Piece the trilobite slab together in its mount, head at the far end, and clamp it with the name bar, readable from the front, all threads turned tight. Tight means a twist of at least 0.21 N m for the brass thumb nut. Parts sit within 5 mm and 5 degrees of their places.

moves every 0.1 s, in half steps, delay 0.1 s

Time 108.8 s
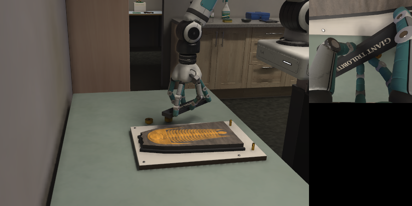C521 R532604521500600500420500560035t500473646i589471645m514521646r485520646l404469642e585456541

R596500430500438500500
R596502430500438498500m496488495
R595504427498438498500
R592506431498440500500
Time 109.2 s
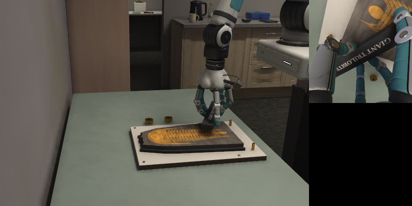C521 R553605505500600501401500517035t500473646i589471645m515521646r485520646l404469642e594453534

R579508440498450500500
R562510453498460498500
R540512468498472498500
R524510483498484500500
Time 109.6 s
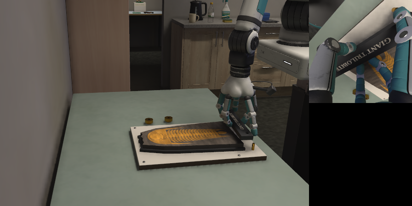C521 R566607494500600501401500486035t500473646i589471645m515521646r485520646l404469642e599454527

R512506494
hold
R502498502t500516492m497487494r504488495
R502496502500500500500
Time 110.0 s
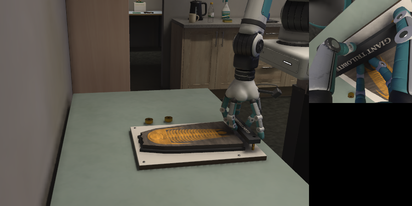C521 R568608493500600500401500483035t500473646i589471645m515521646r485520646l404469642e599454526

hold
hold
R500502500
R500506500
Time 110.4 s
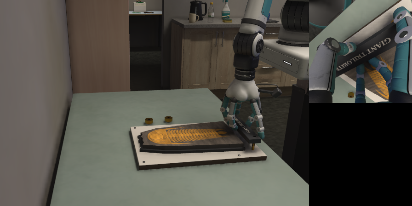C521 R568608493500600500401500483035t500473646i589471645m515520646r485520646l404469642e599454526

R500508502
R502508502
R502506502
R502504502
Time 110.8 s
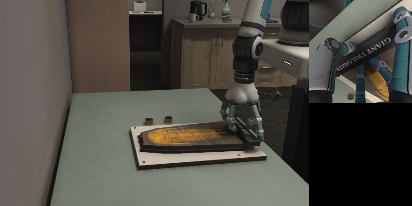C521 R567611493500600500401500483035t500473646i589471645m515520646r485520646l404469642e597456524

R502504502
hold
R502502502m497488495r503489495
hold
hold
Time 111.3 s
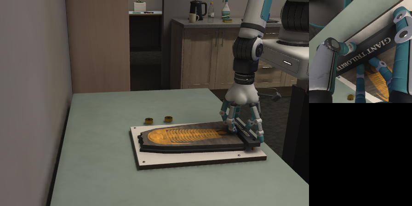C521 R567611493500600500401500483035t500473646i589471645m515520646r485520646l404469642e597456524

Rt500509497m499494498r501494498
R502500502t500501500m500499500r500500501
Rt500499500m500501500r500501500
Rm501501500r499501500
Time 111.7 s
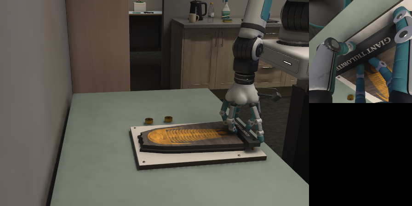C521 R567611493500600500401500483037t500471648i589471645m515520646r485520646l404469642e597456524

R502500502t500500499m501501500
R502496502t500500499m502501500r499502500
R502492502t500497499m503504500r497504500
R499486504500498500500t500503499i524493484m501500500r500501500l483494487
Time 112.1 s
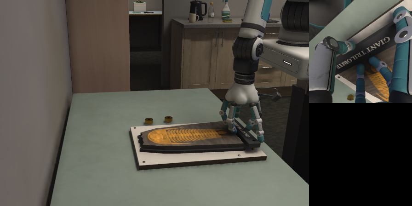C521 R568611493500600500401500483041t500470647i589471645m516522646r484522646l404469642e597455524

R492480508500490500500t500509497i520494487m496495498r504495498l487495490
R480478516500480500500t500501500i520494486m500501501r500500501l486495488
R460480530500464500500t500501501i508497493m499500501r500500501
R443484544500448500500t500502500i503499497m499499500r501499500l497499497
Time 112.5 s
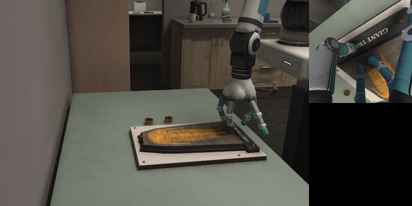C521 R563607496500600500405500468037t500473646i611464631m516522646r485521646l389464631e597454528

R428488553500436500500t500499501i502499498m500500501r500500501l498500498
R421492558500428500500t500502499i500500499m499498499r501498499l499500500
R418494561500424500500t500499501i501500499m501501501r499501501
R418496561500422500500
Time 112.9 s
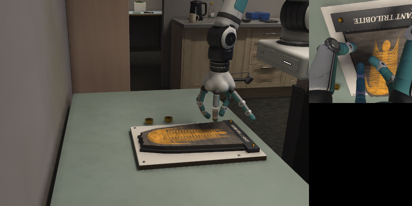C521 R546605508500600499433500426035t500474646i612464630m515521646r485520646l387463629e590454535

R418500563502420502500
R416502563502420502500
R415504565502420500500
R414508562500420502500
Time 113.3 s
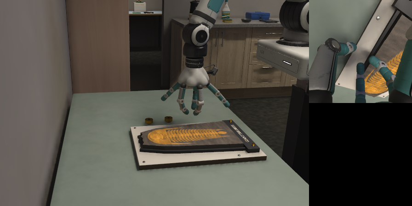C521 R528605521501600500486500401037t500474647i613464629m516521647r485521647l387463629e581458542

R426510555500430502500
R442510546502444502500
R462512532502460502500
R477512519500476500500
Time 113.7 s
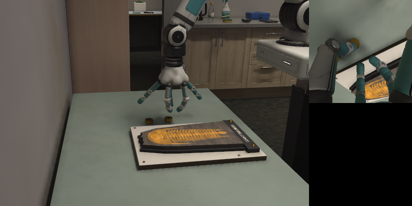C521 R515608531500600500528500404037t500474647i613464629m516521647r485521647l387463629e574463546

R490508510500488500500
hold
R502500502
hold
hold
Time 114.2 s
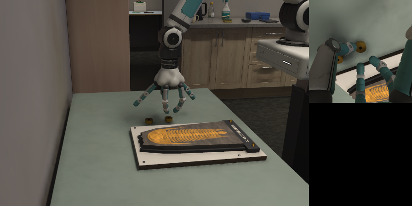C521 R513610532500600500534500406037t500474647i613464629m516521647r485521647l387463629e572465546

R502512502
R502528502
R502536502
R502536502t500501500m499499500r501499500
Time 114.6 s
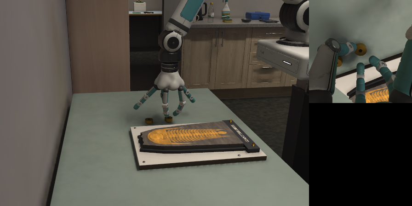C521 R513615532501600500533500406037t500474647i613464629m516521647r485521647l387463629e569468546

R502528500t500505500m497496500r503496500
R502518500t500505500
R502506502t500505500m497495500r503495500
Rt500506500m497495500r503495500
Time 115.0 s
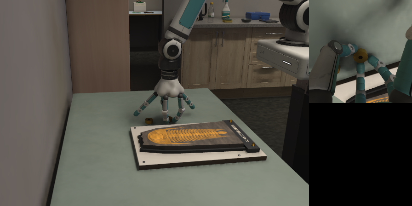C521 R513619532500600500533500406028t500478647i613464629m513518647r487518647l387463629e566471545

Rt500501500m497495500r501499500
Rt500503498m498498498r502497498
Rt500506496i497501503m496496496r504495496l502501502
Rt500508496i494502505l506502505
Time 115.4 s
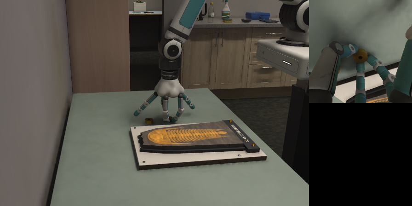C521 R513619532500600500533500406025t500479647i612464629m512516647r488517647l388464630e566471545

hold
Ri494502505l506502505
R502492500i494502505l506502505
R502484502i494502505r503494498l506502505
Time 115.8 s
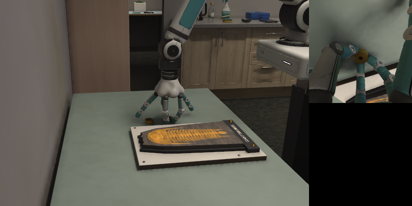C521 R513619532500600500533500406025t500480647i605466635m512516646r488517647l395466636e567470545

R502468502i494502504m496495498l506502504
R502454502i493502504r503494497l506502504
R500450500t500507496i493502504m496495497r504494496l505502503
R502456502t500508496i493502504m495494497r505493496l506502503
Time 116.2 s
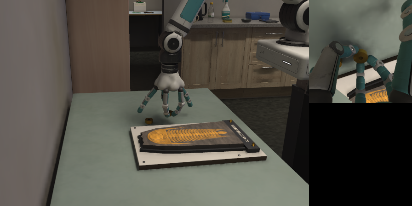C521 R513611532500600500533500406025t500480647i597469641m512516647r488517647l402468641e571465546

R502474502t500509496i493502504m495494496l505502503
R502490502i493502503l505501503
Rl505501502
hold
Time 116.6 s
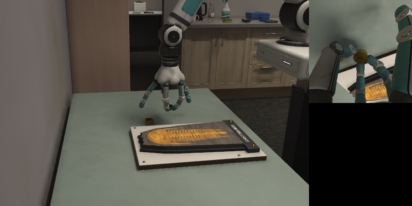C521 R513608532500600500533500406024t500480647i589471645m512516646r488517647l409470644e573464546

hold
R508492500500494500500
R519484498500486502500
R537480492500468502500
R555480486500452500500
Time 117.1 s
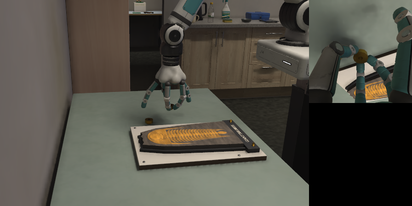C521 R516606532499600500541500409024t500480647i589471645m512516646r488517647l410471644e576461546

R570482479500438500500
R581484478500430500500
R585486477500426500500
R585488477500424500500
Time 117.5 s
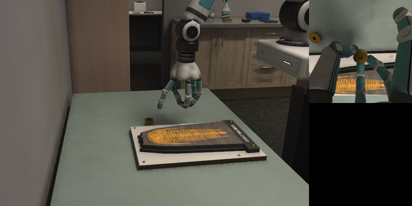C521 R531603527499600500578501437024t500480647i589471645m512516646r488517647l410471644e586454544

R585492477500424498500
R585494477500424498500
R585498477498424500500
R585500477498426500500
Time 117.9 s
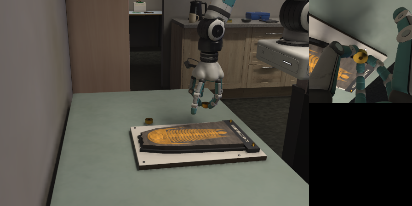C521 R547601522499600501598501482024t500480647i589471645m512516646r488517647l410471644e594451543

R576504481500436498500
R559508485500448498500
R541510491498464500500
R526512494498478500500
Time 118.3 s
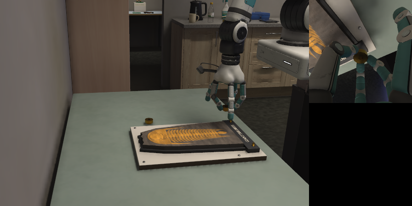C521 R564603516500600500594500534024t500480647i589471645m512516646r488517647l410471644e601448540

R513518499498490500500
R504522501
R502520502500500498500
R500514502
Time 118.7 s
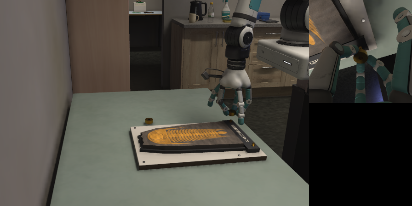C521 R566607516500600500592500540024t500480647i589471645m512516646r488517647l410471644e597450537

R502506502
hold
hold
R502500502
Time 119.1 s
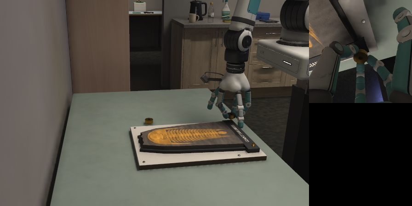C521 R566609516500600500592500540024t500480647i589471645m512516646r488517647l410471644e596451536

R502504502500500502500
R502506500
R502506500500502500500
R502506502500504500500
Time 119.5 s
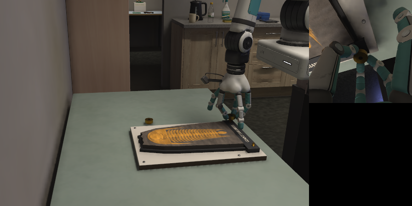C521 R566610515500600500592500540024t500480647i589471645m512516646r488517647l410471644e595452536

R502504502500508500500
R502500502500522500500
R502498502500542500500
R502498502500570500500t500509495m494496497r503492496l501501501
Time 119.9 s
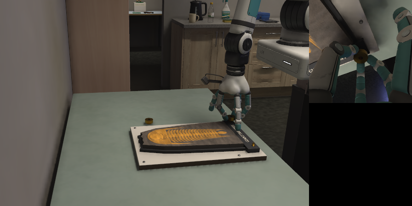C521 R566611515500600500597500524024t500480647i589471645m512516646r488517647l410471644e595452535

R502498502500592500500
R502498502500600500500
R502498502500602502500
R502498502500602502500
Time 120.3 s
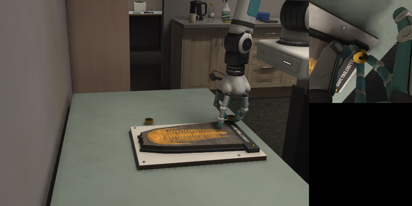C521 R566611516500600500589500454024t500480646i589471645m512516646r488517647l411471645e595452535

R502498502500602500500
R502498502500604500500
R502498502500606500500
R502498502500606500500
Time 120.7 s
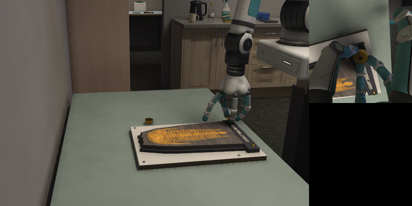C521 R566611516500600501532501405024t500480646i589471645m512516646r487516647l411471645e595452535

R502498502500608500500
R502498502500608500500
R502498502500608500500
R502498502500608500500
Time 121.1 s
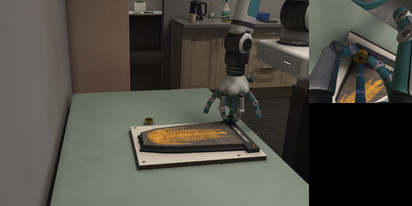C521 R566611516500600501454501411024t500480646i589471645m512517646r487517647l411471645e595452535

R502498502500608500500
R502498502500608500500
R502498502500608500500
R502498502500608500500
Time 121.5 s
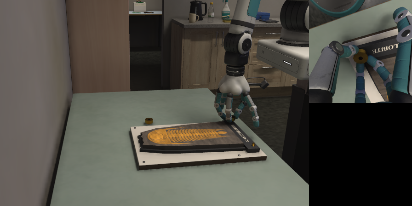C521 R566611516501600501404501471024t500480646i589471645m512517646r487517647l411471645e594452535

R502498502500606502500m496495497r505493496
R502498502500606502500
R502498502500608500500
R502498502500608500500
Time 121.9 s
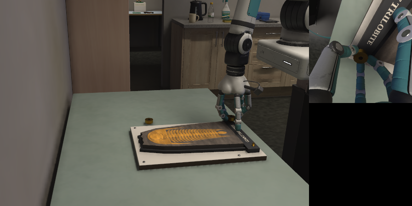C521 R566611516500600500412500548024t500480646i589471645m512516646r488517647l411471645e594452535

R502498502500608500500
R502498500500608500500
R502498502500608500500
R502498502500606502500
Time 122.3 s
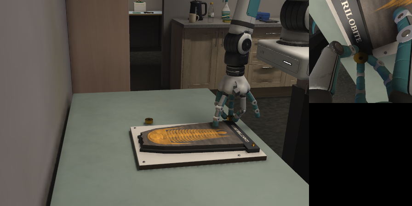C521 R566611516501600500473500596024t500480646i589471645m512516646r488517646l411471645e594452535

R502498502500604502500
R502498502500604500500
R502498502500604500500
R502498502500598500500t500508496m494495497
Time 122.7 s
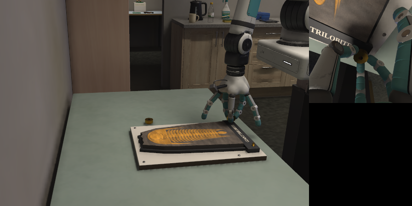C521 R566611516500600500548500587024t500480646i589471645m512516646r488517646l411471645e594452535

R502498502500564500500
R502498502500526500500
hold
hold
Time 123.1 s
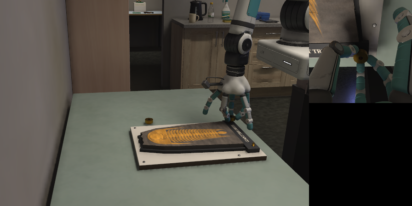C521 R566611516500600500572500570024t500480646i589471645m512516647r488517646l411471645e594452535

R502498502500496500500t500507497m495496497r503494497
R502498502500492500500t500503499m498499499r501498499
R502496502500484500500t500499500m501500500r500501500
R502494502500472502500m501500500r500501500
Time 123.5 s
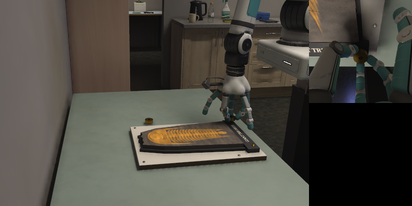C521 R566611516500600500567500574026t500479647i589471645m512517647r487517647l411471645e595452535

R502494502500442500500m501500500r500501500
R502496502498412500500t500500499m501501500
R502498502498398500500t500498500i503499499m502503500r498502500l497499499
R500498502500396500500t500497500m502503500r498503500
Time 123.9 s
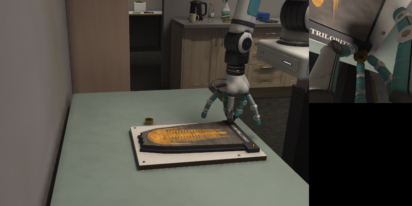C521 R566610516500600500516500599029t500478646i589471645m514518647r487518647l411471645e595452536

R500498502500396500500i508498496m502502500r498502500l493498496
R502498502500396500500i512496493l488496493
R502500502500396500500t500499500i513496492l484495489
R502500502500394500500i512496492
